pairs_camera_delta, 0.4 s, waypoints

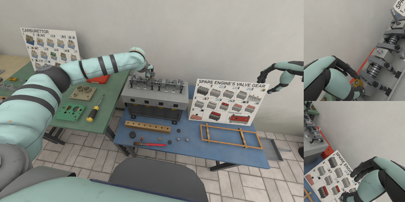R 393 -54 397, 1 60 80, -4 -80 60, 36, tips 12 15 104, 18 64 106, 3 63 105. L -15 -130 657, 0 60 80, -40 73 -55, 7, tips 12 -26 104, 16 -53 105, 5 -38 52. Base. Head 9 51. Camera 1458, -1 -59 -80

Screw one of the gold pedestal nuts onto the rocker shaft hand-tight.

R: position x=+0 y=+0 z=+0 rotation rx=+0.0 ry=+0.1 rz=+0.0 grip=-1 thumb thumb_x=+0 thumb_y=+0 thumb_z=+0 index index_x=+0 index_y=-1 index_z=+0 middle middle_x=+0 middle_y=-1 middle_z=+0 | L: position x=+1 y=-2 z=-1 rotation rx=+0.4 ry=-26.1 rz=-35.1 grip=-7 thumb thumb_x=+2 thumb_y=-12 thumb_z=-4 index index_x=-1 index_y=+11 index_z=-4 middle middle_x=+0 middle_y=+1 middle_z=+7 | base forward=+0 left=+0 turn_left=+0.0 | head pan=+0.1 tilt=+0.0
